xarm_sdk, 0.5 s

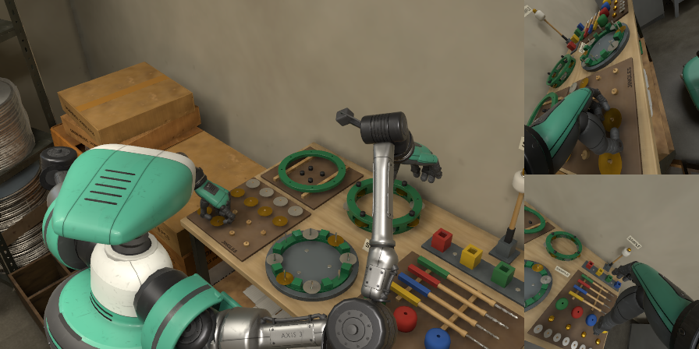R 535 -307 417, 0 0 -100, 100 0 0, 96, tips 15 -12 123, 21 106 124, 4 106 125, -13 107 122, -28 104 102. L 464 266 15, 1 1 -100, -41 91 1, 23, tips 17 -20 107, 16 -73 108, 6 -43 69, -10 -41 61, -22 -40 55. Base. Camera -223 -769 1107, 52 61 -60, 73 -68 -6
right.set_servo_cartesian([535.3, -306.7, 417.3, 179.9, -0.1, 90.0])
right.set_gripper_position(850)
right.move_thumb(15.0, -12.0, 123.1)
right.move_index(21.1, 105.6, 124.2)
right.move_middle(4.0, 106.3, 125.3)
right.move_ring(-12.5, 106.7, 121.6)
right.move_little(-28.1, 104.4, 102.2)
left.set_servo_cartesian([463.9, 265.8, 15.5, 179.5, 0.7, -155.6])
left.set_gripper_position(202)
left.move_thumb(16.6, -20.4, 106.8)
left.move_index(16.5, -72.9, 107.6)
left.move_middle(6.3, -43.4, 68.5)
left.move_ring(-10.4, -41.4, 61.0)
left.move_little(-21.8, -40.5, 55.4)
base.move(0.0, 0.0, 0.0)

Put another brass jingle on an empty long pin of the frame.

right.set_servo_cartesian([535.4, -306.6, 417.4, 179.9, -0.1, 90.0])
left.set_servo_cartesian([470.7, 230.1, 59.7, 179.5, 0.7, -155.6])
left.set_gripper_position(169)
left.move_thumb(17.0, -23.0, 106.5)
left.move_index(16.5, -71.3, 107.3)
left.move_middle(6.3, -43.4, 68.4)
left.move_ring(-10.5, -41.7, 60.9)
left.move_little(-21.5, -40.4, 55.4)
